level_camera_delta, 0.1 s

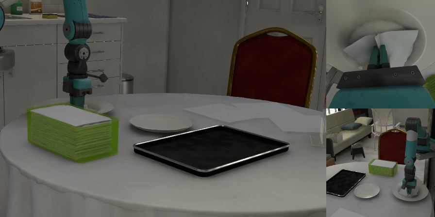R -274 423 1800, 0 100 0, 72 0 -70, 3. Camera 1193, 1 22 97, 100 -4 0

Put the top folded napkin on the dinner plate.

R500500500500500500502
